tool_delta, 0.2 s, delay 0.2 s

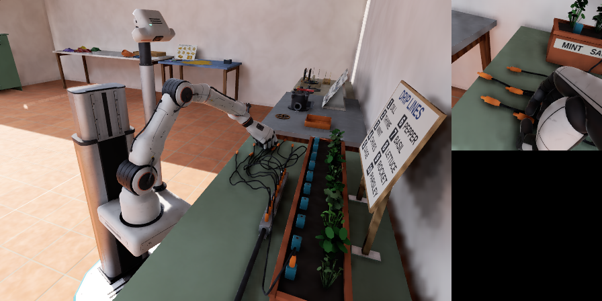R 247 620 1384, 19 91 37, 89 0 -45, 0, tips 24 56 154, 25 84 155, 9 62 105, -14 57 94, -30 55 85. Base. Camera 1420, 1 43 90, 100 -3 0

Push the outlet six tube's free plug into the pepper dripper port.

R504500489500500500500t501504498i501497499m500500493r500501494l500501494 B500500500
